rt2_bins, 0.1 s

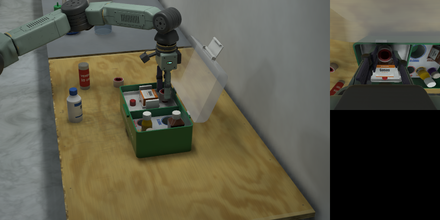R 750 -258 104, 0 0 -100, -27 -96 0, 39. Base. Camera 15 -1486 883, 44 74 -51, 86 -50 2

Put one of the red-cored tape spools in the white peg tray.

0 128 128 127 128 128 128 178 128 128 128
